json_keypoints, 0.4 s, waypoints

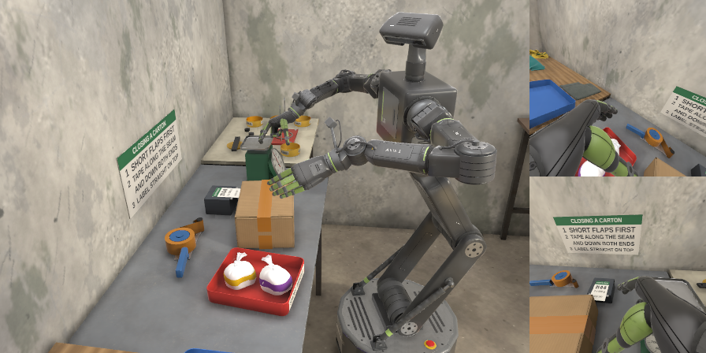R 487 -246 260, 26 56 -79, 91 -43 -1, 96, tips 15 -12 123, 24 106 124, 6 107 126, -10 40 66, -21 39 60. L 500 302 365, 53 -59 -61, -78 -62 -9, 96, tips 15 13 123, 22 -106 124, 4 -106 125, -13 -107 122, -28 -105 102. Base. Camera 620 1457 959, -4 -89 -45, -100 8 -5
{"right": {"points": [456.7, -312.7, 355.0, 435.0, -220.9, 260.9, 540.0, -270.2, 260.1], "thumb": [15.0, -12.1, 123.1], "index": [23.6, 105.7, 124.3], "middle": [6.3, 106.6, 125.5], "ring": [-9.9, 39.9, 66.3], "little": [-21.4, 39.1, 59.6]}, "left": {"points": [436.0, 372.9, 437.3, 454.7, 266.3, 359.5, 545.3, 338.1, 369.5], "thumb": [15.0, 12.6, 122.9], "index": [21.6, -105.9, 124.0], "middle": [3.6, -106.4, 125.3], "ring": [-12.6, -107.0, 121.9], "little": [-28.3, -104.7, 102.0]}, "base": [0.0, 0.0, 0.000]}

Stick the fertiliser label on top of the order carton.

{"right": {"points": [457.2, -313.3, 354.7, 435.5, -221.5, 260.5, 540.5, -270.9, 259.7], "thumb": [14.7, -11.9, 122.8], "index": [23.6, 105.7, 124.4], "middle": [6.2, 106.4, 125.6], "ring": [-10.0, 40.1, 66.4], "little": [-21.1, 39.1, 59.3]}, "left": {"points": [436.8, 372.4, 437.0, 455.5, 265.8, 359.3, 546.1, 337.6, 369.1], "thumb": [15.2, 13.0, 122.4], "index": [21.5, -105.9, 124.0], "middle": [3.6, -105.9, 125.9], "ring": [-12.9, -106.4, 121.4], "little": [-28.2, -104.7, 102.1]}, "base": [4.2, -44.7, 0.162]}
